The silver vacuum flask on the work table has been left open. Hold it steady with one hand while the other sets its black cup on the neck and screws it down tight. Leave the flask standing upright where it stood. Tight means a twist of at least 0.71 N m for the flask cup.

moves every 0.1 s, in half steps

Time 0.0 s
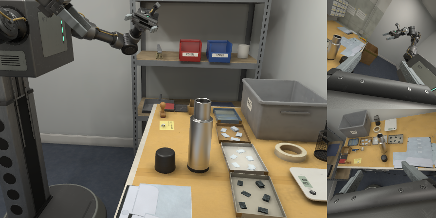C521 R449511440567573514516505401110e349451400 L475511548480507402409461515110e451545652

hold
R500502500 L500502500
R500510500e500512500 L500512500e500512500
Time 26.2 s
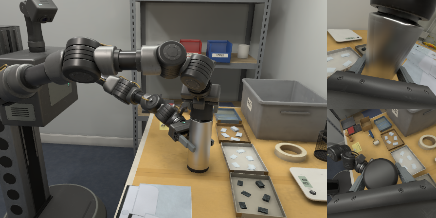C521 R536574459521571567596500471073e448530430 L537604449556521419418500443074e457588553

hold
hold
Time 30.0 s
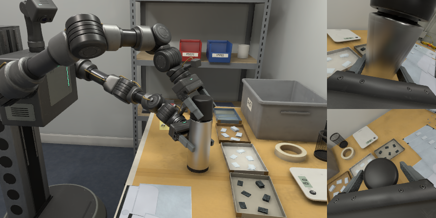C521 R539574451560571463448499414101e447515444 L537604449554521418416500445074e458587553

hold
R498496501 L500500500500500500536
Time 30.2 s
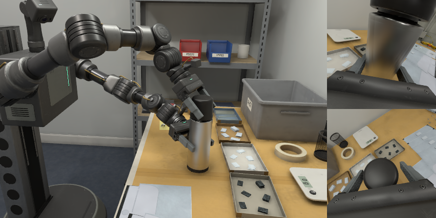C521 R539574451560571463449499414101e447515444 L537604449554521418416500445074e458587554

R493490504
R485480508500500500504 L498498501
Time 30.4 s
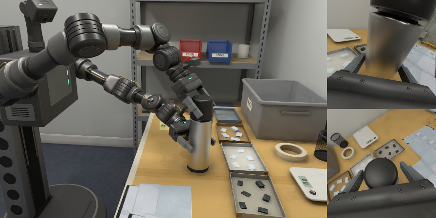C521 R538573452560571463449499414101e447515444 L537604449554521418416500445096e458587553

R477466514 L496496505
R467452522500500500507 L493496510
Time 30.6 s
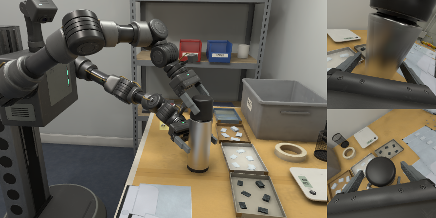C521 R536569453561571463449500414108e446513444 L537604450554521418416500445110e458588554

R457442527e469450508 L489494518
R451438527500496500500e459440507 L482492528
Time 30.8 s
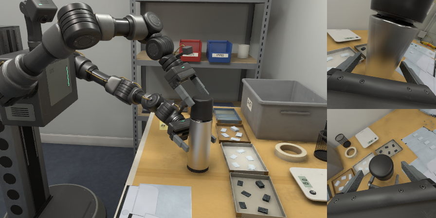C521 R531563456561571464449500414108e443508445 L535603451554521418416500445110e459590557

R444438521500492500500e450440492 L473488542
R442444514500486500500e442444479 L463482556
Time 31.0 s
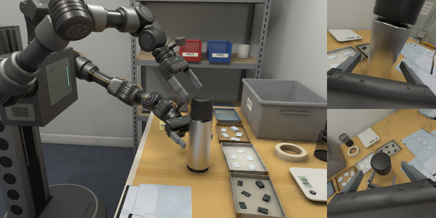C521 R525557458562571466452500412108e438502444 L532602456554521418416500445110e461594564

R445454509500480500500e438452468 L455476568
R451466505499480502500e446464462 L451472575
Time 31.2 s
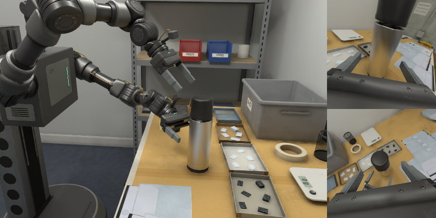C521 R521554459564570469457500410108e432497441 L529600461554521418416500445110e462599573

R464478502499484502500e464482467 L454470572
R479486502500490500500 L461476562
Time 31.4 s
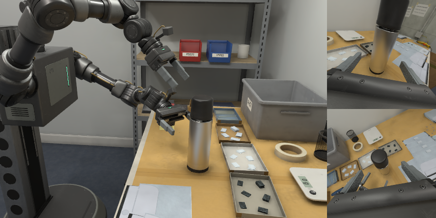C521 R517551459566571473463499407108e428495438 L523596470554520418416500445110e463603582

L473486542
R498498499 L485490525
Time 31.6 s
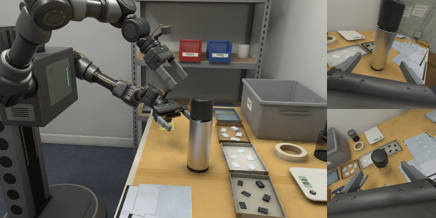C521 R516550459566570474464499407108e426494436 L521596474554521418416500445110e463604587

L493494510
L497498503
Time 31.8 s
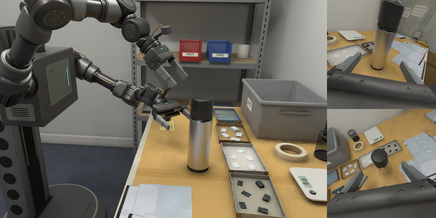C521 R516551459566570474464499407108e426494436 L520595475554521418416500445110e463605588

hold
hold
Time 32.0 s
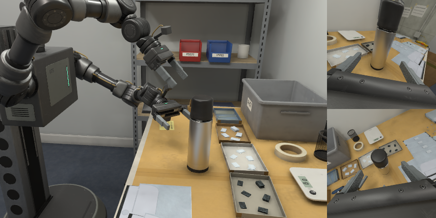C521 R516551459566570474464499407108e426494436 L520595475554521418416500445110e463605588

hold
hold
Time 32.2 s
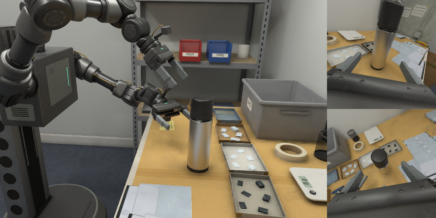C521 R516551459566570474464499407108e426494436 L520595475554521418416500445110e463605588

hold
hold
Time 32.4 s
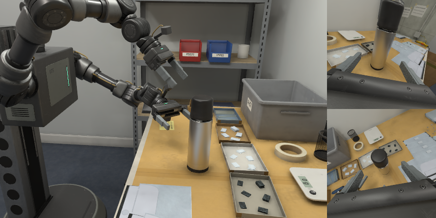C521 R516551459566570474464499407108e426494436 L520595475554521418416500445110e463605588

done
